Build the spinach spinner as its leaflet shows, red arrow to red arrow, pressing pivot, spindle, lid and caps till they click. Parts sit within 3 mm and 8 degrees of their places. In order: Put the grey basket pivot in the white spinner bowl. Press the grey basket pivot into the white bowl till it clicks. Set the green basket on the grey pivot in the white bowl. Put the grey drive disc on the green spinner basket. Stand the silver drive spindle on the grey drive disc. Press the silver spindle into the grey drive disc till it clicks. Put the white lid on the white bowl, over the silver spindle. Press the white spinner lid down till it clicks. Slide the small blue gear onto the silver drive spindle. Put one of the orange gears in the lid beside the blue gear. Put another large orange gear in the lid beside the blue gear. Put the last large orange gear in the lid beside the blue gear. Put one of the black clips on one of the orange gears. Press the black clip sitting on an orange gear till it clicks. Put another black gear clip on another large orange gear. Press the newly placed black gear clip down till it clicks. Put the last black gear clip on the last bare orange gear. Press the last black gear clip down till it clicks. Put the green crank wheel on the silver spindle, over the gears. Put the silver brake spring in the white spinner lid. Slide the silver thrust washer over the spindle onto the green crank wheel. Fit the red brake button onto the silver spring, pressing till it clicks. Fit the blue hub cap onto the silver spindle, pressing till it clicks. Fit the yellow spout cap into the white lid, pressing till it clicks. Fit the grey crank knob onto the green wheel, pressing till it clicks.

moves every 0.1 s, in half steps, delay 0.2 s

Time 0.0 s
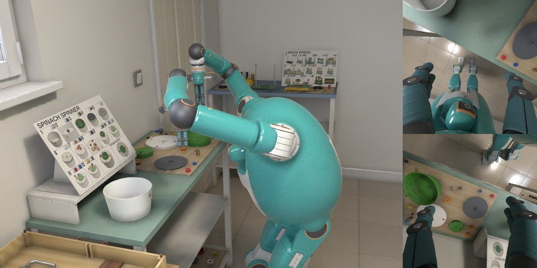C519 R494622708500600500507500400126t500425646i512574647m488574647e533599760 L476636632500600500494500600126t500575645i512426647m488426647e482590558

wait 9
Rt500501500i500499500m500499500 L500500496
Rt500509500i500491500m500491500 L501500478
Rt500512500i500488500m500488500 L500500454
Rt500511499i500489499m500489499 L500500430
Rt500508499i500490499m500490499 L501500413
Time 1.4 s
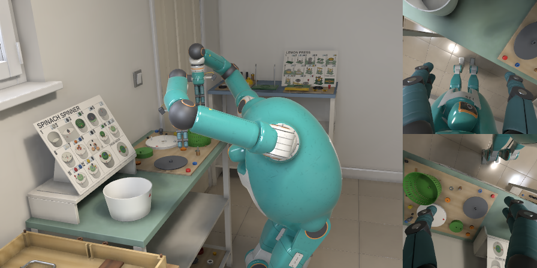C519 R494622708500600500507500400120t500431646i512568647m488568647e533599760 L476636629499600500494500600126t500575645i512426647m488426647e482590556

Rt500506500i500489500m500489500 L501500404
Rt500506500i500488500m500488500 L500502402
Rt500506500i500488499m500488499 L500500402
Rt500507500i500488494m500488494 L500500400e549508414
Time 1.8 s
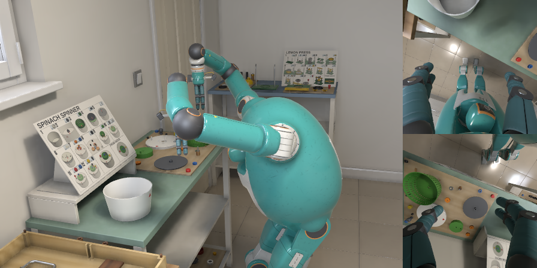C519 R494622708500600500507500400098t500441645i512556646m488556646e533599760 L476636612499600500494500600126t500575645i512426647m488426647e486592539

Rt500508500i500487489m500487489 L500500400e555504419
Rt500509500i500487486m500487486 L502500400
Rt500509496i500489490m500489490 L500500400
Rt500509492i500490495m500490495 L500498402
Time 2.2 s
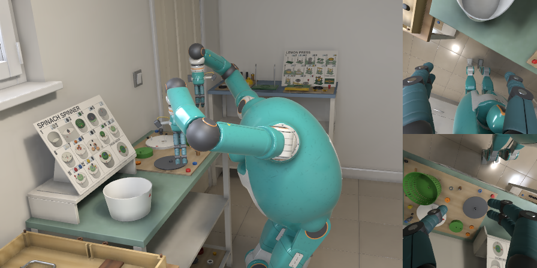C519 R494622708500600500507500400073t500449646i512539641m488539641e533599760 L476636590499600500494500600126t500575645i512426647m488426647e497594520

Rt500509488i500491498m500491498 L501502404
Rt500512487i500494499m500494499 L500500410
Rt500510492i500496500m500496500 L500500426
Rt500508496i500498500m500498500 L500500445
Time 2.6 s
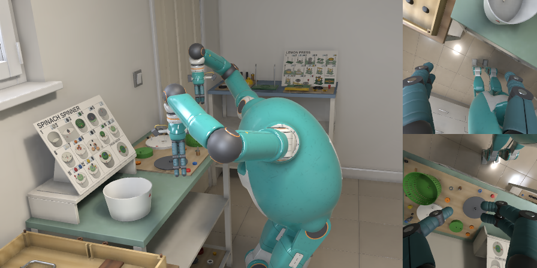C519 R494622708500600500507500400044t500463636i512524631m488524631e533599760 L476636566500600500494500600126t500575645i512426647m488426647e511598505

Rt500506499 L500500470
Rt500505500
Rt500504500
Rt500503500
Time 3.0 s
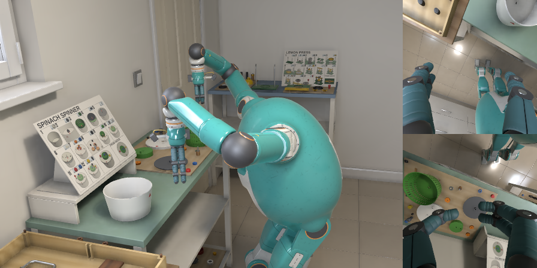C519 R494622708500600500507500400031t500474629i512522631m488522631e533599760 L476636556500600500494500600126t500575645i512426647m488426647e520599499

hold
B499500506
B496499515
B493499526
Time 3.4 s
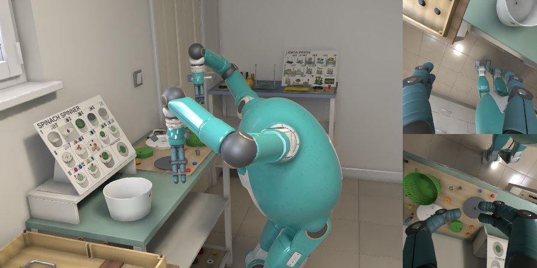C519 R494622708500600500507500400027t500477629i512521631m488521631e533599760 L476636556500600500494500600126t500575645i512426647m488426647e519599499

B490498536
B488498546
B486497555
B484497563
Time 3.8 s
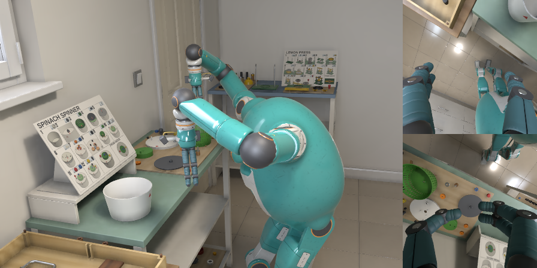C519 R490622702500600500516500401027t500477629i512521631m488521631e526599758 L486636549500600500485500599126t500575645i512426647m488426647e532599497

B483496568
B482496573
B480495576
B480495578
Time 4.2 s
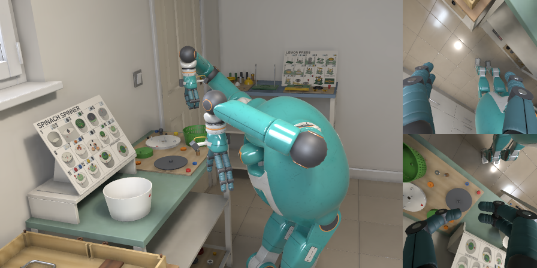C519 R485622689500600501532500405027t500477629i512521631m488521631e509599750 L506636538500600500468500595126t500575645i512426647m488426647e563599494

B480495578
B480496578
B481496575
B482496570
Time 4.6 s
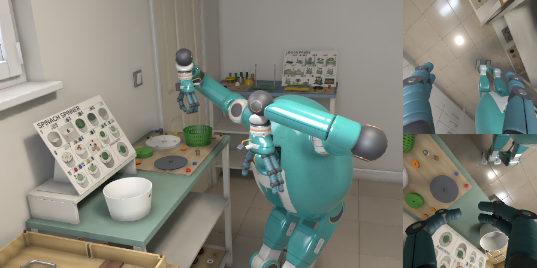C519 R481622669500600501556500417027t500477629i512521631m488521631e490598735 L541636528500600500444500583126t500575645i512426647m488426647e603599500

B484496564
B486497557
B488498549
B490498540
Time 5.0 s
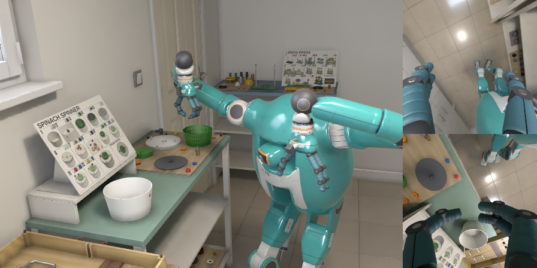C519 R481622652500600501572500431027t500477629i512521631m488521631e477598719 L570636527500600500428500570126t500575645i512426647m488426647e637599513

B492498531
B495499520
B498500509
hold
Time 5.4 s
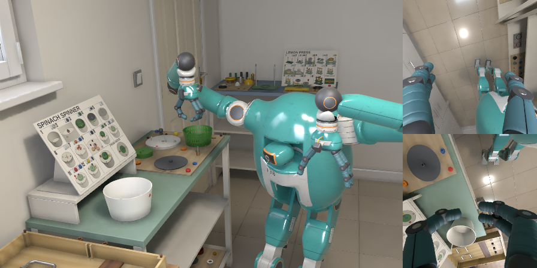C519 R483622643500600501580500439027t500477629i512521631m488521631e470599707 L585636529500600500421500561126t500575645i512426647m488426647e656599524

hold
hold
hold
hold
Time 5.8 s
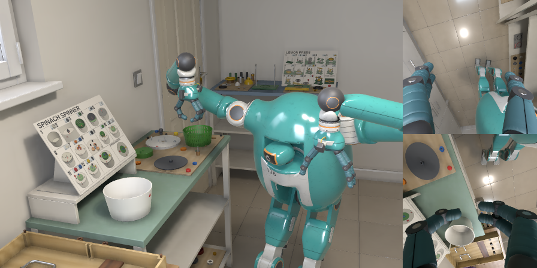C519 R483622642500600501580500440027t500477629i512521631m488521631e469599706 L586636529500600500420500560126t500575645i512426647m488426647e658599525

hold
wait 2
R504498500497496497500
R512498497494488493500
R518496495492482492500
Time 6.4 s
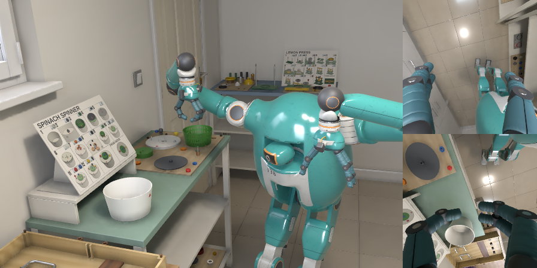C519 R483622642500600500580500440027t500477629i512521631m488521631e469599706 L586636529500600500420500560126t500575645i512426647m488426647e658599525

R522492494490478489500
R529490493487470485500
R536488494483462484500
R541484496479456482500e478542480
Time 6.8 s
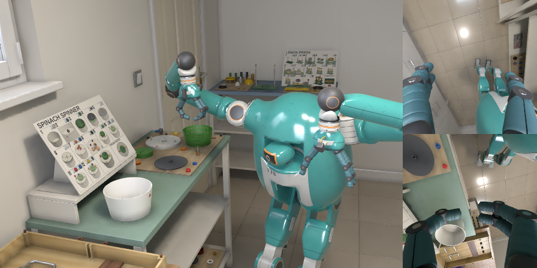C519 R486621641505600496586494449027t500477629i512521631m488521631e467602705 L586636529500600500420500560126t500575645i512426647m488426647e658599525

R546480500476450481500e475550472
R549478504474444480500e475552467
R551474507470438478500e475552456
R554470515466434478500e478552451
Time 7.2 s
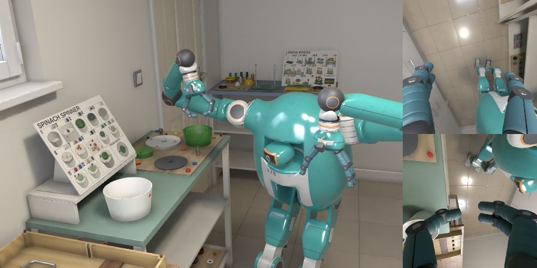C519 R496617640523596484595475484027t500477629i512521631m488521631e463611700 L586636529500600500420500560126t500575645i512426647m488426647e658599525

R552470525463428479500e479554443
R550470535459422480500e481556433
R546470544456418481500e485554424
R540472553453414482500e489548415
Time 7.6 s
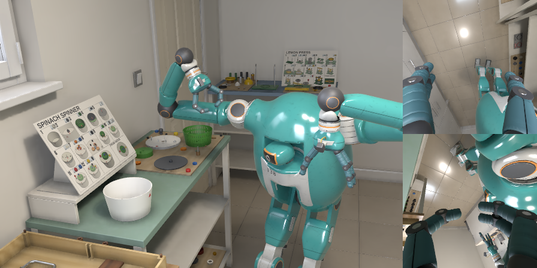C519 R508611643546586479585464539027t500477629i512521631m488521631e458622690 L586636529500600500420500560126t500575645i512426647m488426647e658599525

R533476560449410482500e495544406
R521484566446408483500e503542399
R508488571444406482500e511532396
R497498573444404484500e519526388
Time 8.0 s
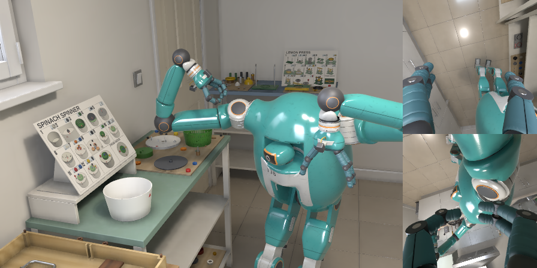C519 R518605654569572488536481591027t500477629i512521631m488521631e456633672 L586636529500600500420500560126t500575645i512426647m488426647e658599525

R482508571444402484500e527520383
R469516565444402484500e536510383
R458526556446402485500e545502382
R449534547445402487500e554492386
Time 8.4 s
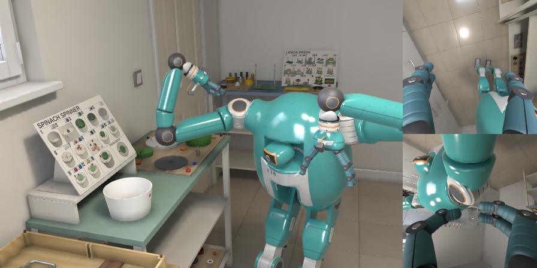C519 R518604668577563509474518595027t500477629i512521631m488521631e459639648 L586636529500600500420500560126t500575645i512426647m488426647e658599525

R438540536447404487500e562480389
R430546526449406491500e571468393
R421556511449408497500e576454400
R418558497450418504500e577438414
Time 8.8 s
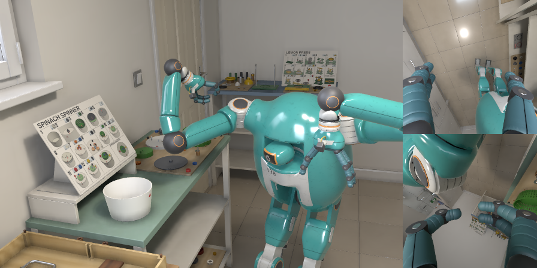C519 R506611681564567538423557529027t500477629i512521631m488521631e470637623 L586636529500600500420500560126t500575645i512426647m488426647e658599525

R423558481456432511500e574432430
R430554469460448515500e570426445
R438548462464460517500e562426459
R446542454466468518500e558430468
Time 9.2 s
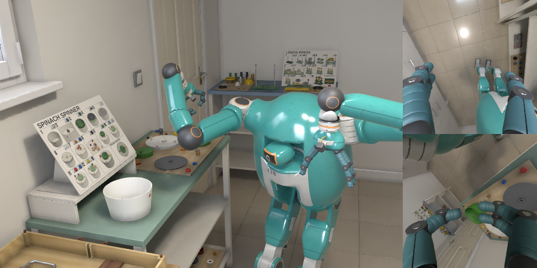C519 R489624681537583542426553459027t500477629i512521631m488521631e486625604 L586636529500600500420500560126t500575645i512426647m488426647e658599525

R453534449468474519500e554434476
R461526446470478518500e551440483
R468522444474482515500e549446489
R473516447477484514500e543456492
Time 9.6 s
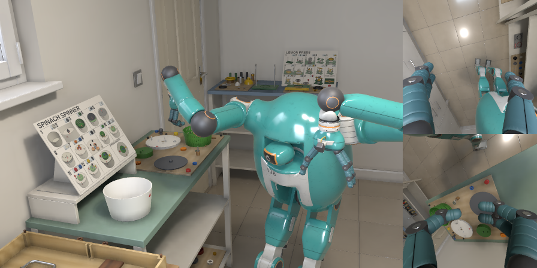C519 R476633670517595526435530430027t500477629i512521631m488521631e499610597 L586636529500600500420500560126t500575645i512426647m488426647e658599525

R480512452478486510500e538462493
R484508456481490509500e532466497
R488504462485492509500e529472499
R491502472489494506500e522478499
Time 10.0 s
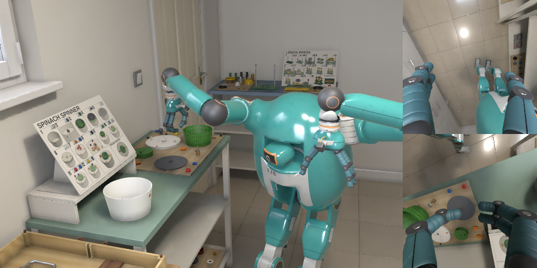C519 R470637658505599509443511419027t500477629i512521631m488521631e508600595 L586636529500600500420500560126t500575645i512426647m488426647e658599525

R494502480492496503500e514482502
R496502489e505498498
R497498497499498502500e504496500
R500500500
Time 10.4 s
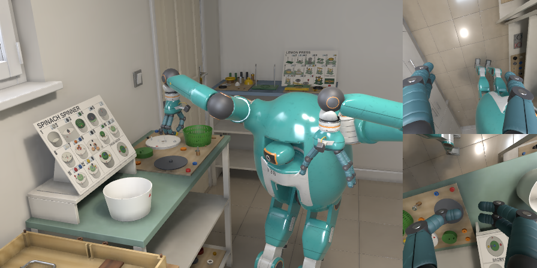C519 R468638651501600501446501416027t500477629i512521631m488521631e513595595 L586636529500600500420500560126t500575645i512426647m488426647e658599525

hold
hold
R500506524
R500510550
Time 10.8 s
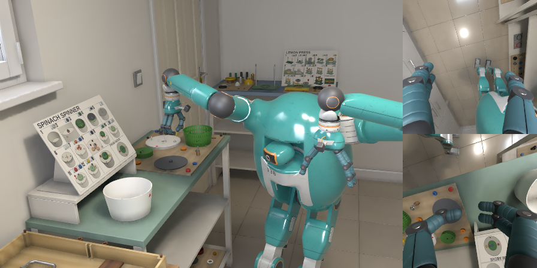C519 R468638651500600500447500415027t500477629i512521631m488521631e514595595 L586636529500600500420500560126t500575645i512426647m488426647e658599525

R498516574
R495520587
R492522597
R491524601
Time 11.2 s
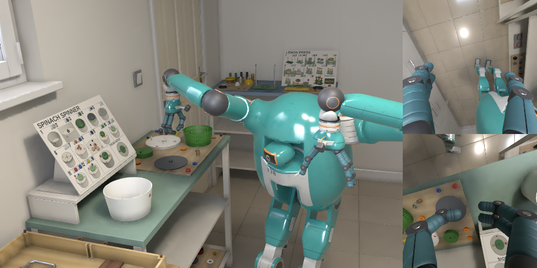C519 R468640661500600500447500415027t500477629i512521631m488521631e506592598 L586636529500600500420500560126t500575645i512426647m488426647e658599525

R489526600501502498500e421476570
R489528600
R489528600
R489528600
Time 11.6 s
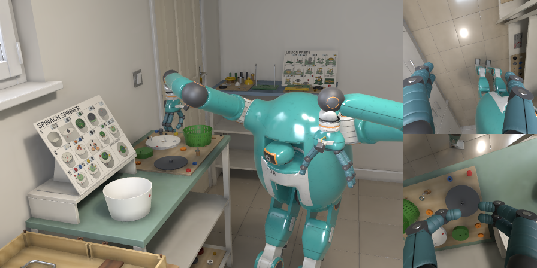C519 R466644679500600499447499415027t500477629i512521631m488521631e489587612 L586636529500600500420500560126t500575645i512426647m488426647e658599525

R490528598
R490528598
R490528598
R492528599
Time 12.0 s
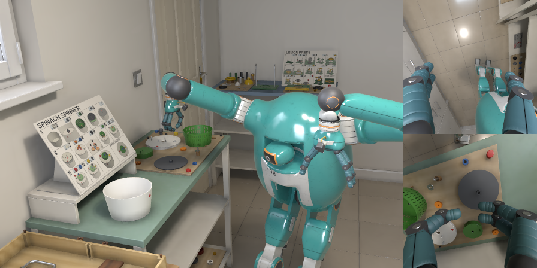C519 R462651704500600499447499415027t500477629i512521631m488521631e474585632 L586636529500600500420500560126t500575645i512426647m488426647e658599525

R493530600
R495530601
R496530599
R499530598
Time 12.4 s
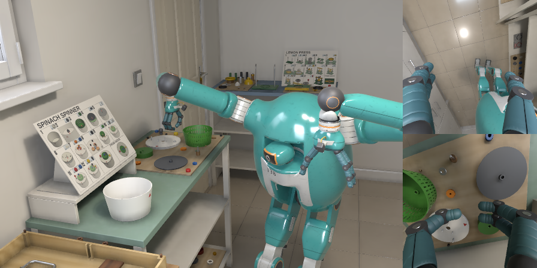C519 R460657723500600499447499415027t500477629i512521631m488521631e465586654 L586636529500600500420500560126t500575645i512426647m488426647e658599525

R502530599
R507530599
R509530598
R512532597
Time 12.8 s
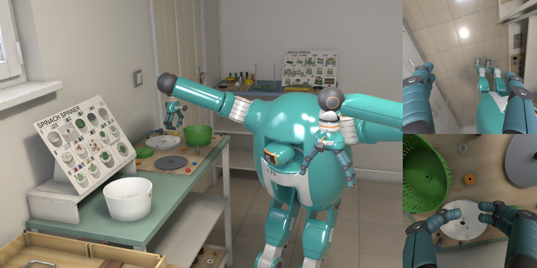C519 R460664748500600499447499415027t500477629i512521631m488521631e462590676 L586636529500600500420500560126t500575645i512426647m488426647e658599525

R518532598
R525532596
R534532591
R541532586
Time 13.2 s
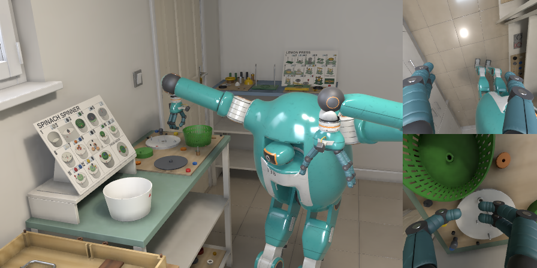C519 R462671769500600499447499415027t500477629i512521631m488521631e466596698 L586636529500600500420500560126t500575645i512426647m488426647e658599525

R550532574503500499500
R558532562
R553530543
R541524527
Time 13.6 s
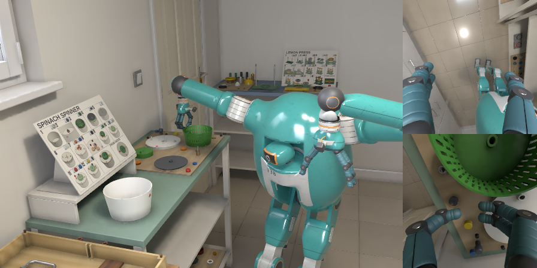C519 R470678787500600499447499415027t500477629i512521631m488521631e475603717 L586636529500600500420500560126t500575645i512426647m488426647e658599525

R521514511500500500500
hold
hold
hold
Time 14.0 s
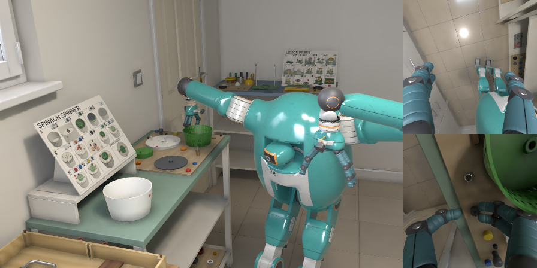C519 R480684795500600500447500415027t500477629i512521631m488521631e480606724 L586636529500600500420500560126t500575645i512426647m488426647e658599525

R487502499
R474506500
R472518499
R483532499
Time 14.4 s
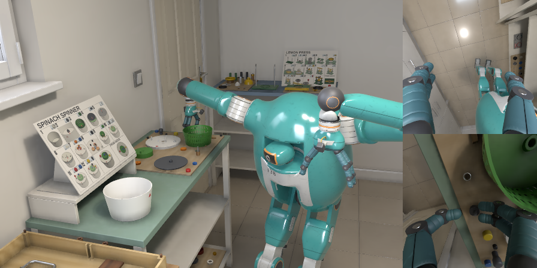C519 R478684795500600500447500415027t500477629i512521631m488521631e480606724 L586636529500600500420500560126t500575645i512426647m488426647e658599525

R492532499
R498526499
R500514500
R500504500
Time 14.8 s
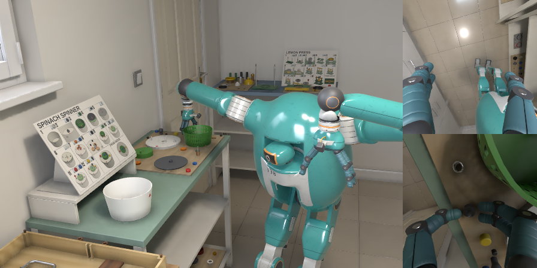C519 R475690795500600500447500415027t500477629i512521631m488521631e481608725 L586636529500600500420500560126t500575645i512426647m488426647e658599525

Rt500503500i500496500m500496500
Rt500504500i500495500m500495500
Rt500504500i500495500m500495500
Rt500504500i500495500m500495500
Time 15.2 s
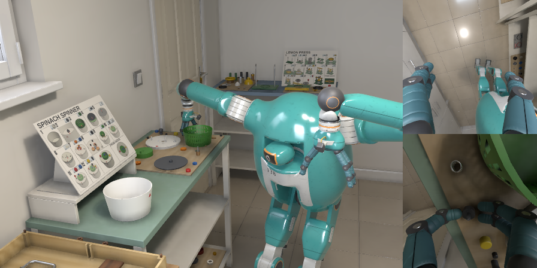C519 R475691795500600500447500415024t500479630i512520631m488520631e481609725 L586636529500600500420500560126t500575645i512426647m488426647e658599525

Ri500495500m500495500
Rt500498500i500495500m500498500
Ri500495500m500501500
Rt500501499i500500499m500499499
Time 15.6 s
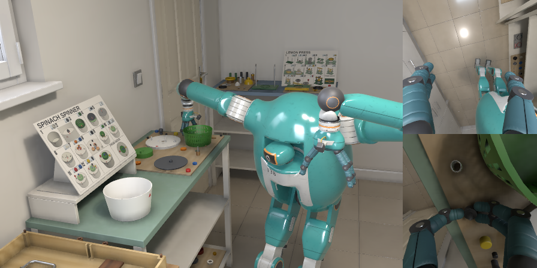C519 R475691795500600500447500415016t500482630i512514631m488515631e481608725 L586636529500600500420500560126t500575645i512426647m488426647e658599525

Rt500505498i500500499m500497499
Rt500507497i500499498m500496498
Rt500504498i500498499
Rm500496498
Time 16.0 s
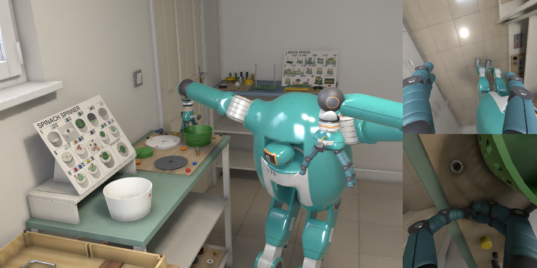C519 R475691795500600500447500416015t500482629i512513630m488515630e481609725 L586636529500600500420500560126t500575645i512426647m488426647e658599525

Rt500503499
Rt500504499i500497499m500495498
hold
R498498499i500496499m500494498
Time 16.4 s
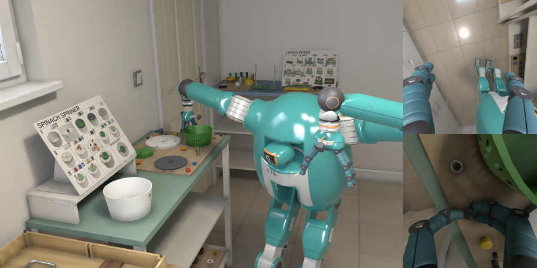C519 R475691795500600500447500415014t500483629i512512630m488515630e481609725 L586636529500600500420500560126t500575645i512426647m488426647e658599525

R492488494t500505498
R480474487500498500500
R462462472500494500500m500494497
R444458458500490500500i500496498
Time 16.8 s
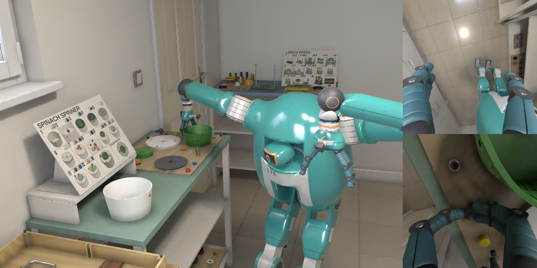C519 R474689794500600500447500415014t500483629i512512631m488515631e481608724 L586636529500600500420500560126t500575645i512426647m488426647e658599525

R434458442500490500500
R430462430500490500500
R434466421500490500500
R441470415498490499500m500493496
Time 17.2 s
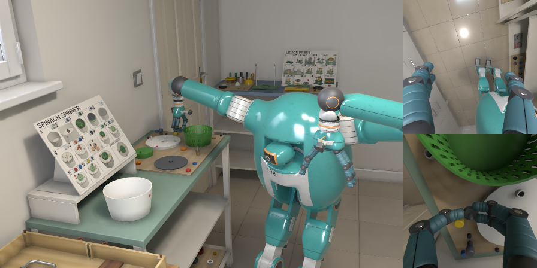C519 R461680784500600500453500412013t500483629i512512631m488515631e474602715 L586636529500600500420500560126t500575645i512426647m488426647e658599525

R446472409497488501500
R450476404499488502500
R456478402500490500500i500496497
R460480402498490499500
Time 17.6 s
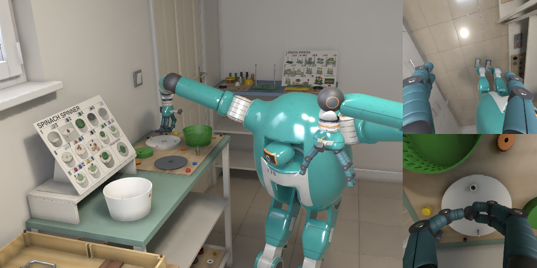C519 R450674767500600500459500409013t500483629i512512631m488515631e466595698 L586636529500600500420501560126t500575645i512426647m488426647e658599525

R465484400498490499500
R468486399498490499500
R471486396498488499500
R474486395500488500500
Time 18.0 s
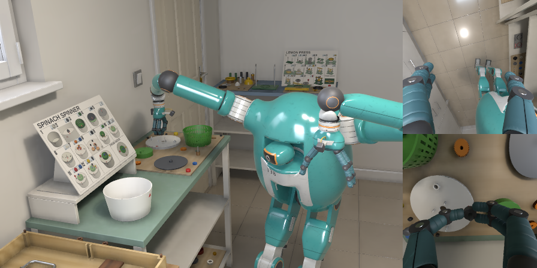C519 R441670742500600500467500405013t500483629i512512630m488515631e463589678 L586636529500600500420501560126t500575645i512426647m488426647e658599525

R476488396500490500500e517478416
R477490394498490499500e521480422
R479490395498490499500e524486421
R481490393500488500500e528488421
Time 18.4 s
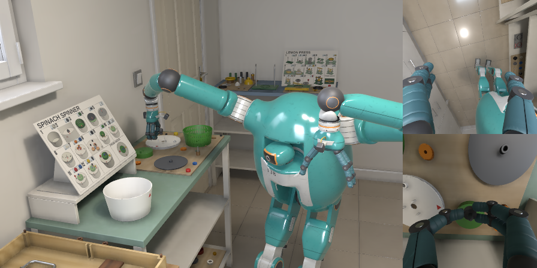C519 R435667719500600500475500403013t500483629i512512630m488515631e465584659 L586636529500600500420501560126t500575645i512426647m488426647e658599525

R484492392500488500500
R484492392498490499500
R486494393498490499500
R487494394498490499500
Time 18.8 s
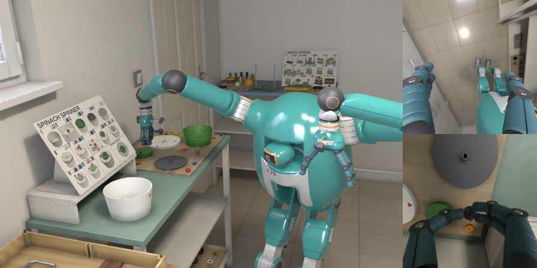C519 R432665695500600500484500401013t500483629i512512630m488515631e472581641 L586636529500600500420500560126t500575645i512426647m488426647e658599525

R488494392500488500500
R489494390500488500500e543500442
R489496390497490501500e541500450
R488496392497490501500e540504454
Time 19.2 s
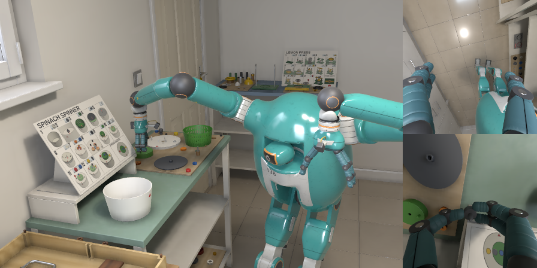C519 R429664672500600501492501400013t500483629i512512630m488515631e480582626 L586636529500600500420501560126t500575645i512426647m488426647e658599525

R488496392498488499500e536510457
R489494390498488499500e534510462
R490498393500490500500
R488498392499490502500
